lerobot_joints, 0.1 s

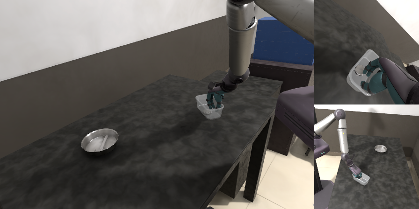R joints -67 60 -36 116 -22 -26 59, 449 253 41, 1 0 -100, 94 34 1, 21, tips 15 29 124, 24 65 125, 6 65 125, -10 40 66, -21 39 60. Torso joints 717. Camera -364 513 537, 88 1 -48, -4 -99 -9
{"j1.pos": -66.6, "j2.pos": 60.1, "j3.pos": -35.7, "j4.pos": 116.4, "j5.pos": -21.6, "j6.pos": -25.9, "j7.pos": 58.5, "grip.pos": 22, "thumb_x.pos": 15.3, "thumb_y.pos": 29.2, "thumb_z.pos": 124.2, "index_x.pos": 23.5, "index_y.pos": 65.2, "index_z.pos": 125.3, "middle_x.pos": 6.1, "middle_y.pos": 64.7, "middle_z.pos": 125.1, "ring_x.pos": -9.8, "ring_y.pos": 40.1, "ring_z.pos": 66.3, "little_x.pos": -20.9, "little_y.pos": 39.3, "little_z.pos": 59.5, "t1.pos": 716.7}

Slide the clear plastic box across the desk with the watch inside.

{"j1.pos": -70.1, "j2.pos": 60.4, "j3.pos": -37.2, "j4.pos": 123.5, "j5.pos": -17.9, "j6.pos": -31.3, "j7.pos": 56.9, "grip.pos": 22, "thumb_x.pos": 15.1, "thumb_y.pos": 28.5, "thumb_z.pos": 123.8, "index_x.pos": 23.5, "index_y.pos": 64.8, "index_z.pos": 125.3, "middle_x.pos": 6.3, "middle_y.pos": 64.0, "middle_z.pos": 124.6, "ring_x.pos": -10.7, "ring_y.pos": 40.2, "ring_z.pos": 65.9, "little_x.pos": -20.5, "little_y.pos": 39.3, "little_z.pos": 59.5, "t1.pos": 717.0}
